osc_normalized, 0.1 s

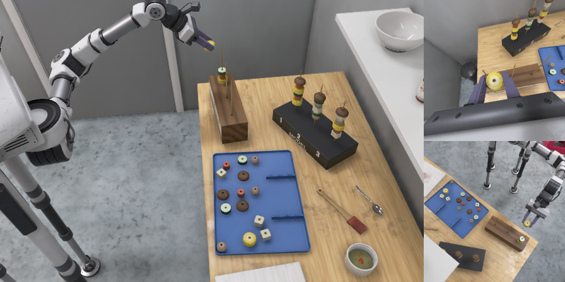R 838 135 297, 65 -28 -71, -39 -92 0, 35. Base. Camera 277 -837 1044, 33 58 -74, 84 -54 -5

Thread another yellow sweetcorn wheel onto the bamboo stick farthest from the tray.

[0.081, 0.017, -0.005, 0.000, 0.000, 0.000, 0.47, 0.000, 0.000, 0.000]
